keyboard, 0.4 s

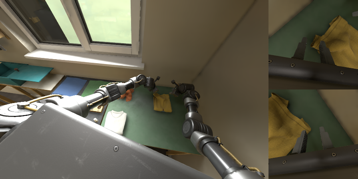R 356 693 500, -12 86 49, 57 -34 74, 32. L 204 691 522, 44 83 34, 48 10 -87, 32. Base. Head 22 53. Camera 787, 0 80 60, 100 0 0

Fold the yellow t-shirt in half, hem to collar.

R> a4 s21 L> a4 s20 B 19 0 0.7
